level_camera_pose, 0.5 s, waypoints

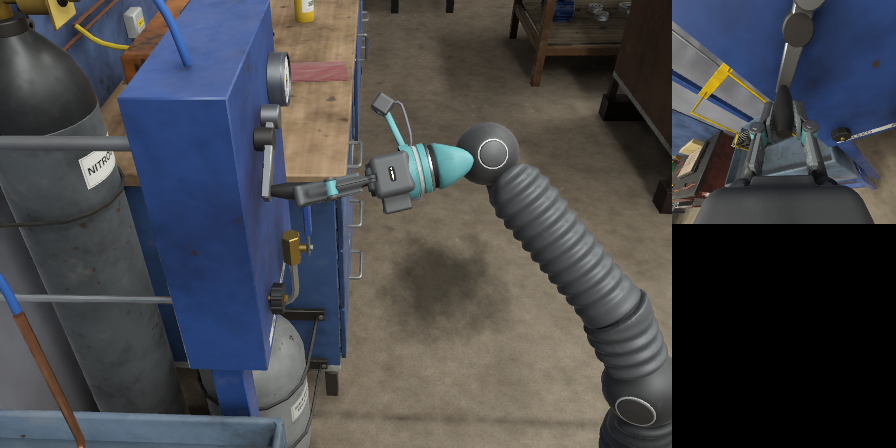R -48 449 640, -98 18 -9, 4 61 79, 23. Camera 1711, -2 61 79, 100 3 0
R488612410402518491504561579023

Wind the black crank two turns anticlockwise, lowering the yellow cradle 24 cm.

R489615435403522514505465593000
